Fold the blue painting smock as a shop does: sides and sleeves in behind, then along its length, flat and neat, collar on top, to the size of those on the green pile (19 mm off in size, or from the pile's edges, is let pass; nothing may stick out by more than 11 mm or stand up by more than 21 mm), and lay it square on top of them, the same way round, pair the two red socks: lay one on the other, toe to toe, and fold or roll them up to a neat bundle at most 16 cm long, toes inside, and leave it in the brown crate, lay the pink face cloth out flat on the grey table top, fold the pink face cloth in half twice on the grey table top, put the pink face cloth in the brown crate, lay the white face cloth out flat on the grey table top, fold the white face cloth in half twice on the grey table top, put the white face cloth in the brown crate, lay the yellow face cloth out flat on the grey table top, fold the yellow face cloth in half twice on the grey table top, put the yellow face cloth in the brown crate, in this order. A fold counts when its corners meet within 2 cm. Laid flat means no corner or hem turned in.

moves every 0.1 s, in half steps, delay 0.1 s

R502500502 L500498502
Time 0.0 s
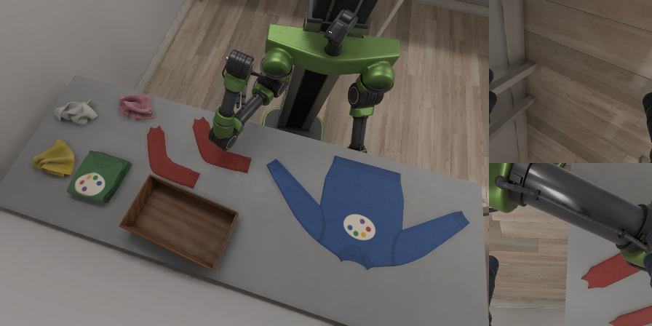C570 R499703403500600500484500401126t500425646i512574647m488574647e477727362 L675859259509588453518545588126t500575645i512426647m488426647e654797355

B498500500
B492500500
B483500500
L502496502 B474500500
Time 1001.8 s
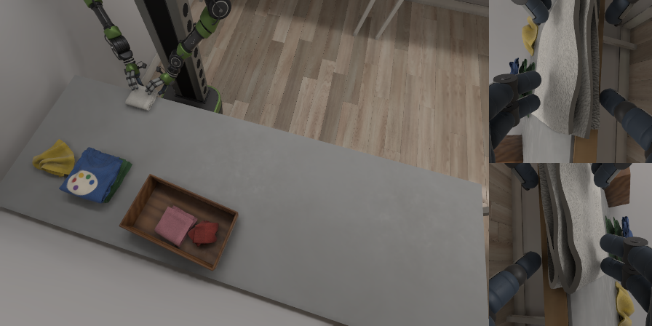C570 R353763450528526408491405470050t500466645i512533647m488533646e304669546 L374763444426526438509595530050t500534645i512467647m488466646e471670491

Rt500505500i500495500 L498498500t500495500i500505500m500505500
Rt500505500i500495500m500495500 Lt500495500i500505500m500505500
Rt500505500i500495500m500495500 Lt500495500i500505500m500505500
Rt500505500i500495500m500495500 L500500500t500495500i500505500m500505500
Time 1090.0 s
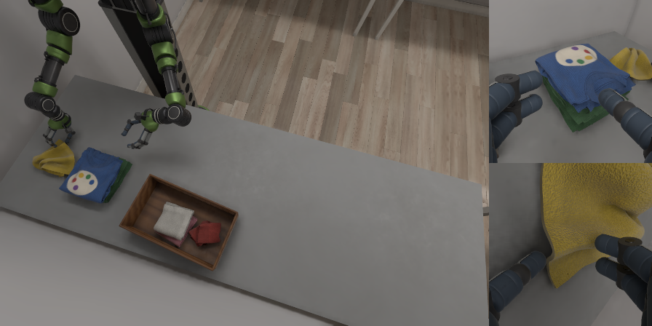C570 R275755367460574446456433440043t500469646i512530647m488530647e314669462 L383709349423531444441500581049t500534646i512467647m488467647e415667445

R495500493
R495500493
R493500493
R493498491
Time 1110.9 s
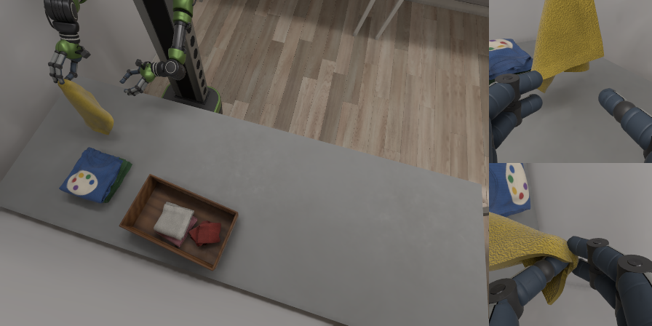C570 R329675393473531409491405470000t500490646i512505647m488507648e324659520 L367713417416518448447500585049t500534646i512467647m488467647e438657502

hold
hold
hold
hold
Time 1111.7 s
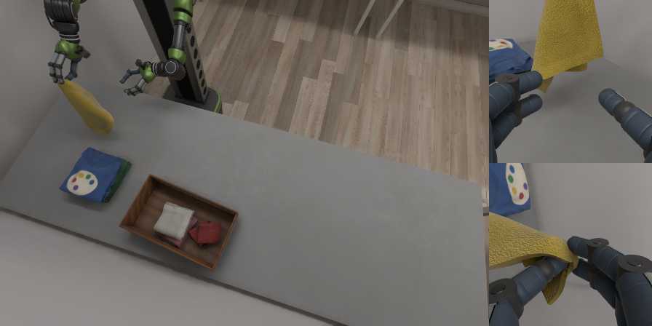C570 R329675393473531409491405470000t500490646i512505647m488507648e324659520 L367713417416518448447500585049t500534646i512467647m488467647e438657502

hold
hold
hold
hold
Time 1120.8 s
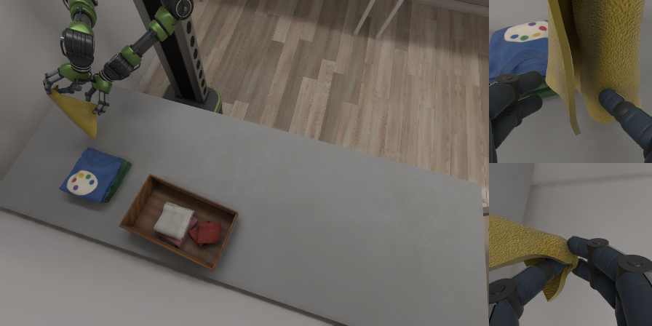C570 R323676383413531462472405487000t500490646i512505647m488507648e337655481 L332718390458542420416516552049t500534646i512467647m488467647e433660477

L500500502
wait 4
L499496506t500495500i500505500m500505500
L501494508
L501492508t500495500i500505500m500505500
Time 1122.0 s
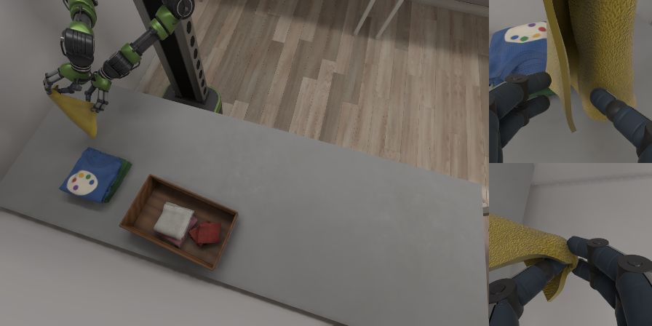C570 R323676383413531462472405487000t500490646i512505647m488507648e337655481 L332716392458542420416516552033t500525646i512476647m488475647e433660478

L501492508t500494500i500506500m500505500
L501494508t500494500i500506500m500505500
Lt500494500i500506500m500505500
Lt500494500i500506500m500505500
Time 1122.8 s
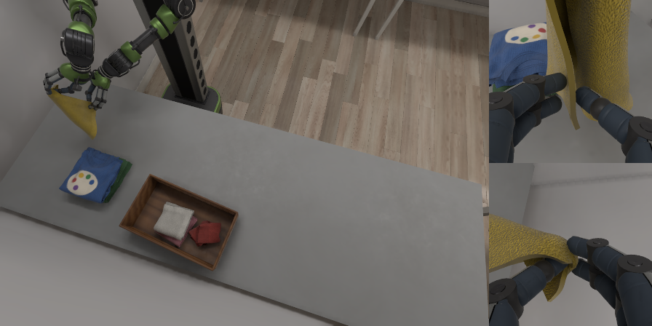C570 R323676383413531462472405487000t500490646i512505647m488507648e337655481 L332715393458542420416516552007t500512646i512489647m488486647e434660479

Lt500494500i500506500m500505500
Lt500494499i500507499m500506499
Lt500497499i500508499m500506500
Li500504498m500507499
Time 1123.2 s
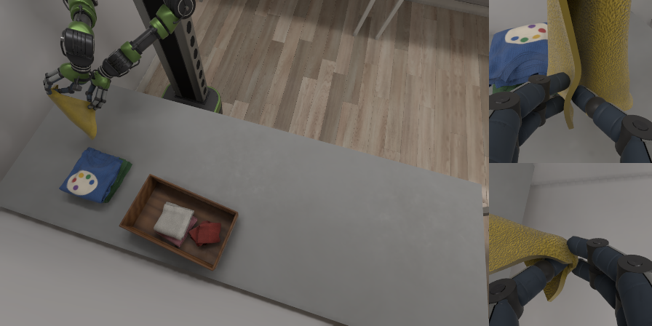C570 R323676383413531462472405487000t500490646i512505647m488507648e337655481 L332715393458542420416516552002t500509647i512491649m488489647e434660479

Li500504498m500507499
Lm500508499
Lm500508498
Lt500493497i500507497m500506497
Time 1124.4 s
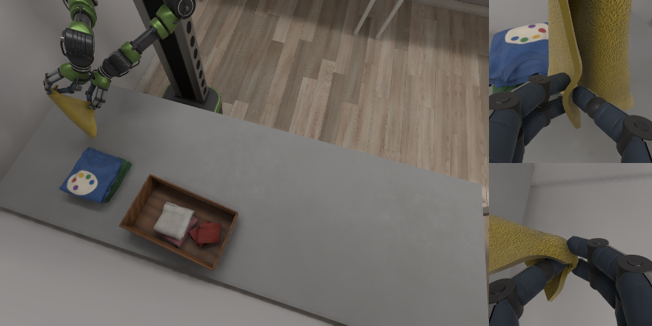C570 R323676383413531462472405487000t500490646i512505647m488507648e337656482 L332715393458542420416516552000t500510647i512491648m488493647e434660479

R502502513501472494500 L513498506494508489500
R502502513501470494500 L513498504494508489500
R504504513501468494500 L511498504492508488500
R504504513501468494500 L513498504492508488500
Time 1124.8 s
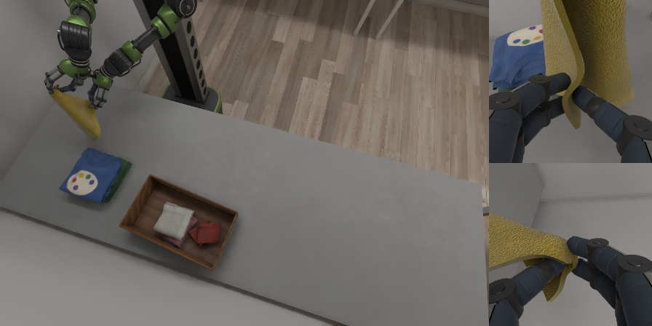C570 R323677384421535449470406482000t500490646i512505647m488507648e334658489 L334715394457542420419522555000t500509647i512491648m488493647e436660480

R502504513501468494500 L513498504494510489500
R502502511501468494500 L513498504494510489500
R502502511501468494500 L516498503494510489500
R502504513501468494500 L518498503494508489500
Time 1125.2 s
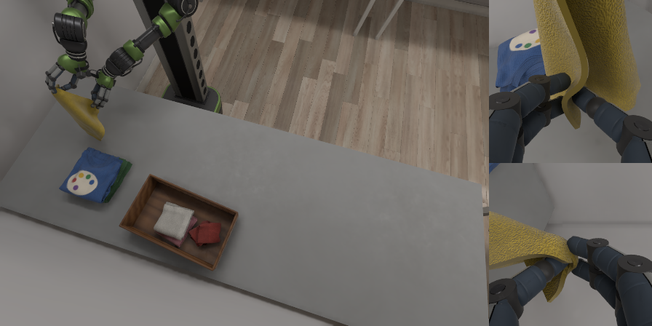C570 R324677385434538435471408475000t500490646i512505647m488507648e330659498 L336715394456542421424530558000t500509647i512492648m488493647e437660481

R502504513501468494500 L520498501494508489500
R502504511501470492500 L520498503492508488500
R504502511501470492500 L522500504492508488500
R502502511501470492500 L522498502492508488500
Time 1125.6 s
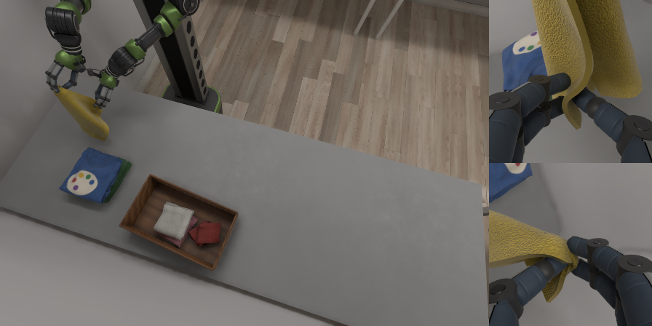C570 R325679387452542423473409468000t500490646i512505647m488506648e327660506 L340715394454542422431539561000t500509647i512492648m488493647e439660484

R502504511501468494500 L522498502494508489500
R502504511501468494500 L520498501494508489500
R502504511501468494500 L522496502494508489500
R502504511501468494500 L524494500494508489500
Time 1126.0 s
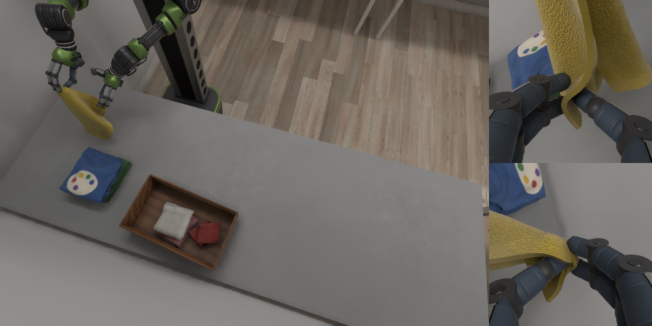C570 R326679388468544416475411463000t500490646i512505647m488506648e326660511 L343715394453542422436545563000t500509646i512492648m488493647e440659485

R502504511501468492500 L524494500494508489500
R502502511501470492500 L524494500492508488500
R502502511501470492500 L525492498492508488500
R503504509501470494500 L525492498492510488500
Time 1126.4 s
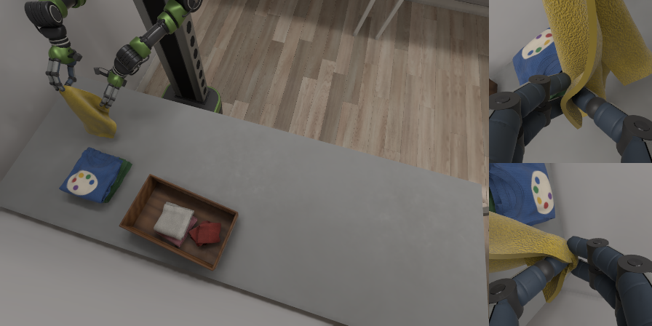C570 R326680389487546412479412457000t500490646i512505647m488506648e326660515 L348714394452542423443552564000t500509646i512492648m488493647e441659487

R503504509501468494500 L525492498494510489500
R503504509501472494500 L527492499494508489500
R504504511501480496500 L529488499492508488500
R506506511 L531482497490510486500
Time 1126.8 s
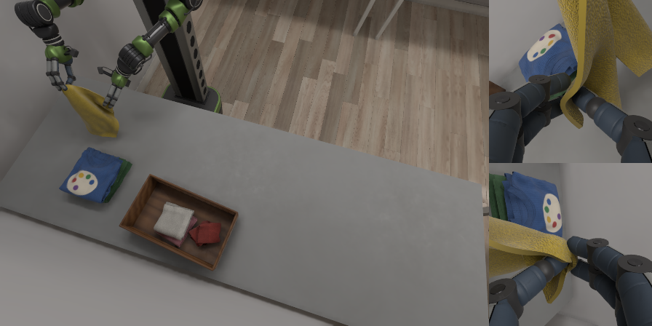C570 R327681391507547412485413453000t500490646i512505647m488506647e327660516 L353712393450542424451559564000t500509646i512492648m488493647e443659490

R508506514 L531480495491512484500
R508506512 L533480496491512484500
R506506511 L533480496491510484500
R506506511500498500500 L531480495492510486500
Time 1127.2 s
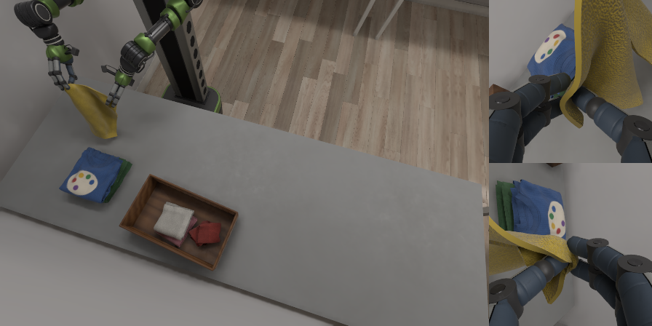C570 R328682392509547412486413452000t500490646i512505647m488506647e327660517 L357709393449542425461566564000t500509646i512492648m488493647e443658492

R508506514 L528476493490510486500
R508504514 L525474494490512486500
R508504512 L523472494491512484500
R506504511 L523470496493512485500
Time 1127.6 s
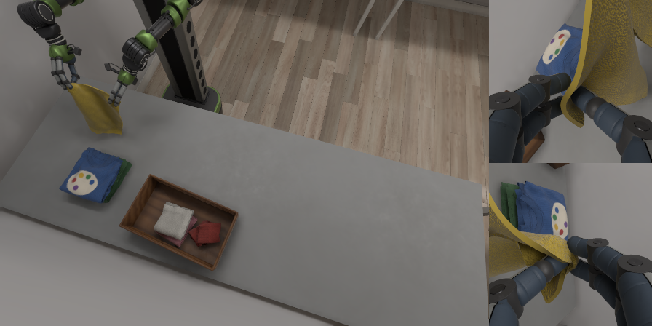C570 R329684394510547412486413452000t500490646i512505647m488506647e327659519 L363706391448543426471573563000t500509646i512492648m488493647e443658494

R506506511 L523470496491510484500
R506506513 L523470496491510484500
R508506514 L523472496491510484500
R508506512 L521472496491512484500
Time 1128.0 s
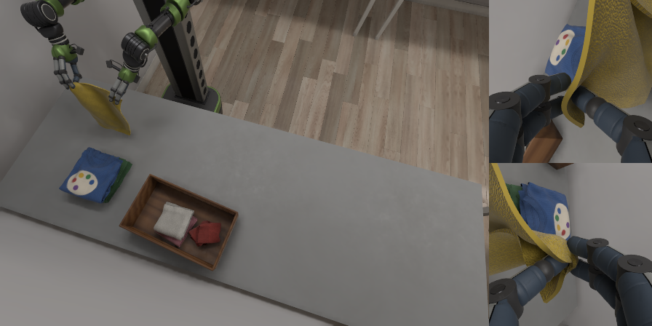C570 R330685396510547412486413452000t500490646i512505647m488506647e327659521 L367700390447544428483578560000t500509646i512492648m488493647e443658495

R508506512 L519468495491514484500
R508508514 L515466496489514482500
R509508516 L513466498487514482500
R509508516 L513466498487514480500
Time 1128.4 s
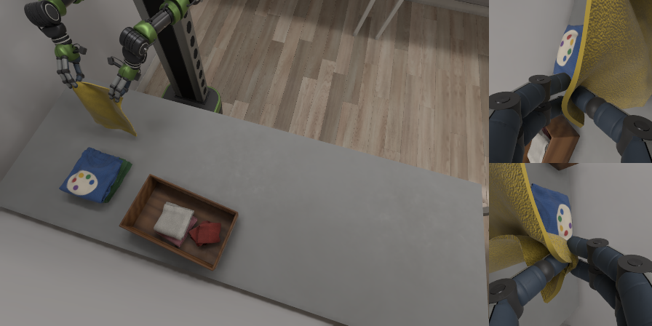C570 R332686398510547412486413452000t500490646i512505647m488506647e327659523 L370695389445545430496583556000t500509646i512492648m488493647e442658495

R509508516 L514466498487514480500
R508506514 L512468500489514482500
L508478501
L504490501
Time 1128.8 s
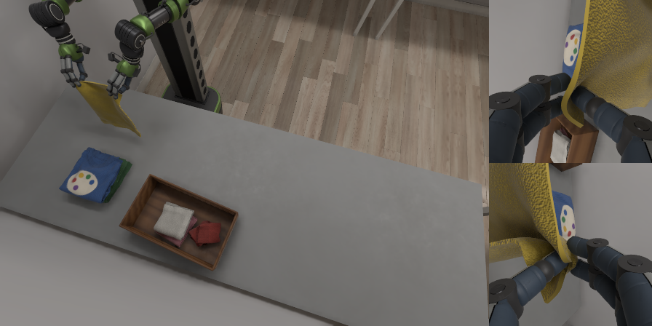C570 R333688400510547412486413452000t500490646i512505647m488506647e327658526 L372689389445547431511586550000t500509646i512492648m488493647e441658494

R502500502
hold
hold
hold
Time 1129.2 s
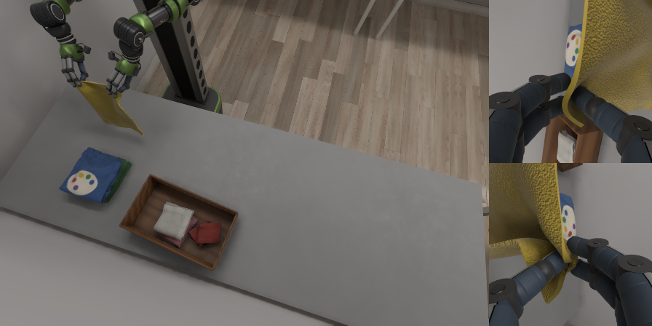C570 R334688400510547412486413452000t500490646i512505647m488506647e327658527 L373688389444547432514586548000t500509646i512492648m488493647e441658494

hold
hold
hold
hold
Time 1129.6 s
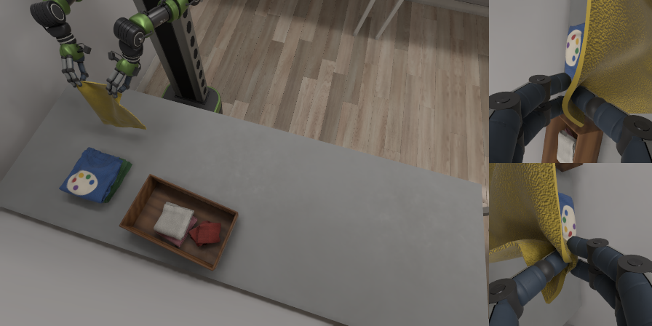C570 R334688400510547412486413452000t500490646i512505647m488506647e327658527 L373688389444547432514586548000t500509646i512492648m488493647e441658494

hold
hold
hold
R504510503501506492500 L500494498
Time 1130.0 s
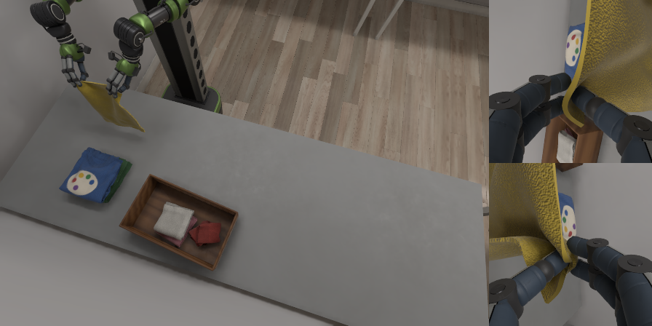C570 R334688400510547412486413452000t500490646i512505647m488506647e327658527 L373688389444547432514586548000t500509646i512492648m488493647e441658494

R508520501501512484500 L499490494
R510528500500514478500 L498488489
R512530500498514475500 L498488487
R510528500498514475500 L498488487
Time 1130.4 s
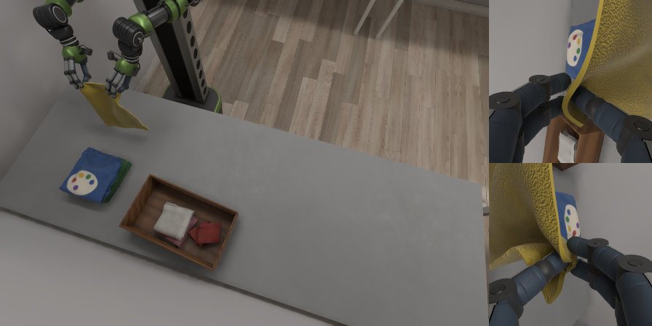C570 R335691400509546412477415453000t500490646i512505647m488506647e327658527 L373687388444547432514586548000t500509646i512492648m488493647e441658493

R512530500498516477500 L500486490
R516530499498516477500 L500486490
R525532498500516478500 L500486490
R527534497500514478500 L498488487
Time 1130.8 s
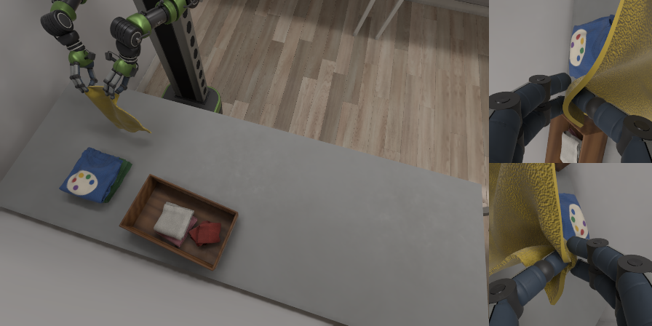C570 R337697400506544410458420457000t500490646i512505647m488506647e327658528 L372685385444547432514586548000t500509646i512492648m488493647e439659490

R529534495498514475500 L498488487
R529534495498514475500 L498488487
R529532495498514477500 L498486489
R527526495499514480500 L499488492
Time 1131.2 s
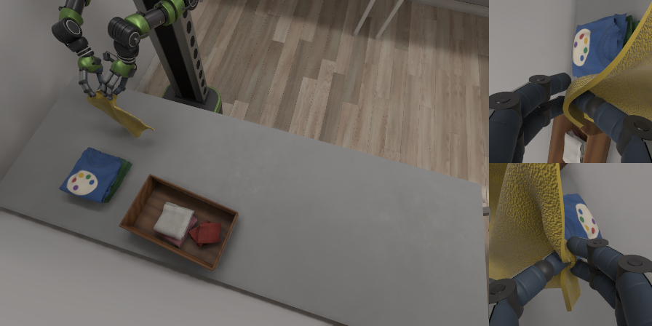C570 R342703398505543410445426462000t500490646i512505647m488506648e326658528 L372683383444547432514586548000t500509646i512492648m488493647e438659488

R529520495499512482500 L499488492
R530514493499512482500 L499490492
R530514493499512482500 L499490492
R528514493499512482500 L499490494498498500500
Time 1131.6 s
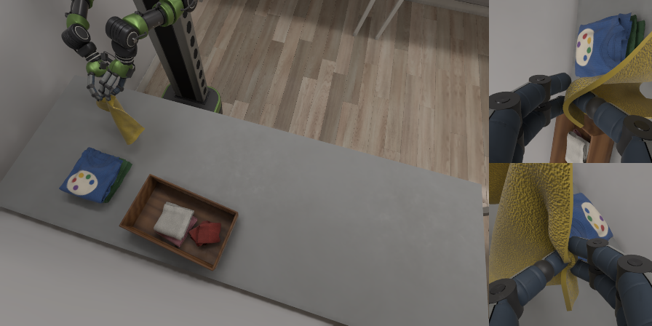C570 R347707397502543410433433467000t500490646i512505647m488506648e325658527 L372681381444547432514586548000t500509646i512492648m488493647e437660486

R530514493499510482500 L499488494498496498500
R526510492499510484500 L497488495498488498500
R523506494498508486500 L497490495496478497500
R521504494498508487500 L496492497494472497500
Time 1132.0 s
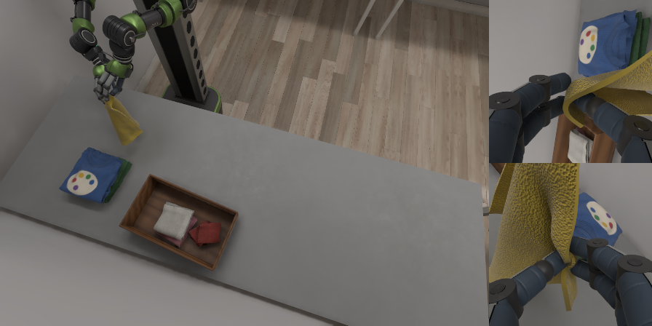C570 R352710395500542409423442473000t500490646i512505647m488506648e324659524 L371679379448547429512587548000t500509646i512492648m488493648e436660484

R521502494500508488500 L496492499495470495500
R520502491500508486500 L496492499495470495500
R520502491500508486500 L496492497495468495500
R522504492498508487500 L497492495495468495500
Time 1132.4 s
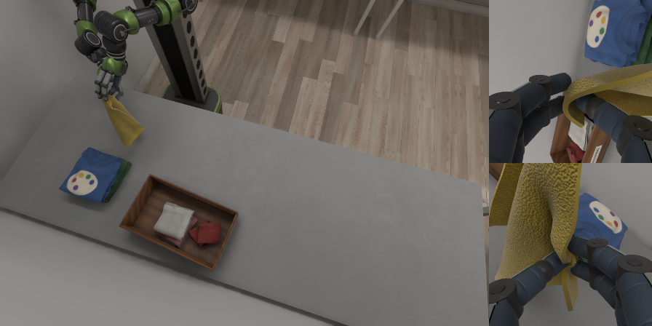C570 R355711394499542409418447477000t500490646i512505647m488506648e324659522 L371678378462546420507588548000t500509646i512492648m488493648e437660484

R521502494498508487500 L497492495495468495500
R519500493498508487500 L497490495495470495500
R517498493498508486500 L496492497495470495500
R516496491498508486500 L494492497495468495500
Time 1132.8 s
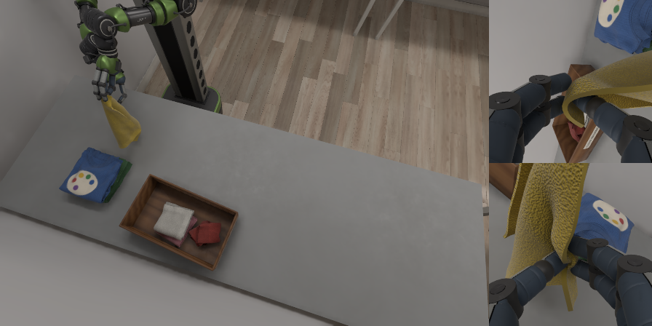C570 R359711392497541409413455482000t500490646i512505647m488506648e324659520 L371677376482544412500589545000t500509646i512492648m488493648e435660480

R515498493500508488500 L494492497495468495500
R515498493500508488500 L495492495495468495500
R515496493500508488500 L497492495495470495500
R516496491498508486500 L497492495495470495500
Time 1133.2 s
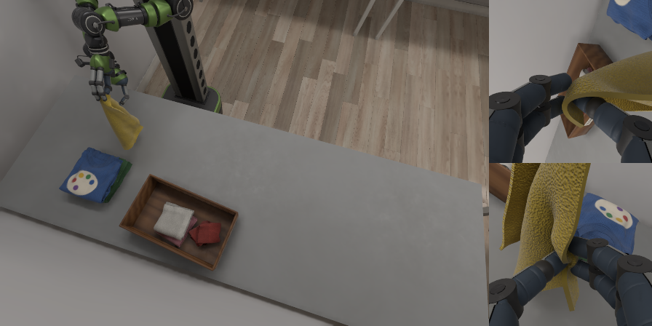C570 R362711390496542409409461486000t500490646i512505647m488506648e324659518 L370676375499542409495591542000t500509646i512492647m488493648e431660476

R516496491498508486500 L497492495495468495500
R514496492498508487500 L495492495494468497500
R509496493500510488500 L495492495494468497500
R509498495500510488500 L497492495495470495500
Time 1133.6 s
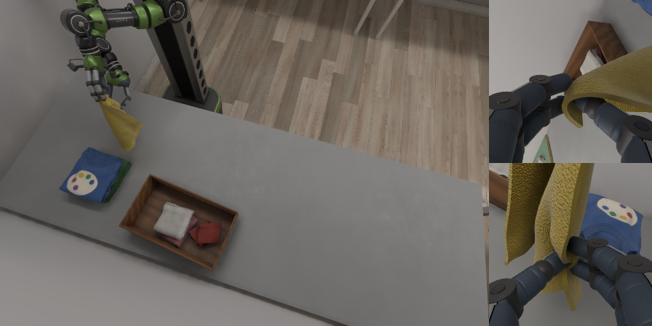C570 R364711388495542409405469491000t500490646i512505647m488506648e324660516 L370675374518539410489592538000t500509646i512493647m488493648e425660472

R509498495500508488500 L497492495495470495500
R509498495498508487500 L497492495495468495500
R509498493498508486500 L495492493495468495500
R509498493498508486500 L495492493495468495500
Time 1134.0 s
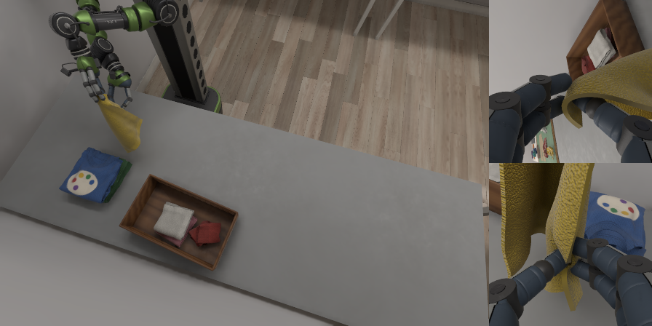C570 R366711387493542410403477497000t500490646i512505647m488506648e324660515 L370673373538535414485594531000t500509646i512493647m488493648e416658465

R509496493500508488500 L497492493495470495500
R507498497499506492500 L498494498496480497500
R504498501
hold
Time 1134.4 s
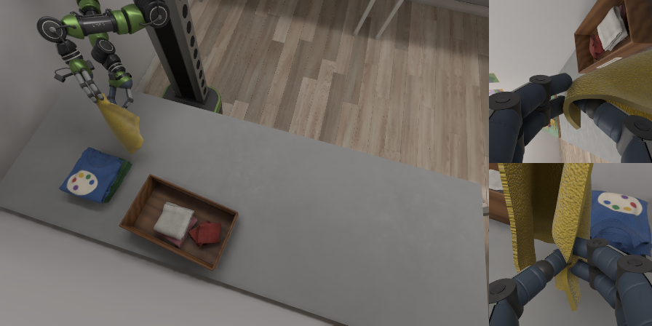C570 R367710385492542410401484501000t500490646i512505647m488506648e325660514 L369672371552531420483595526000t500509646i512493647m488493648e411656462

hold
hold
hold
hold
